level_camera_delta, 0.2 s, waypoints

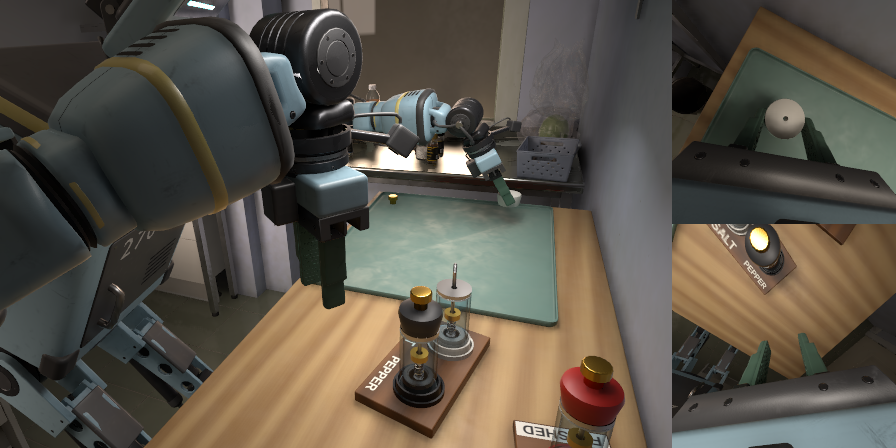R -27 232 380, 0 100 0, 48 0 -88, 39. L 375 381 974, 50 86 -9, -16 0 -99, 51. Base. Camera 1272, -2 41 91, 100 5 0

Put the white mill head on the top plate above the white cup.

R500500500 L482482472500502500497 B500500500
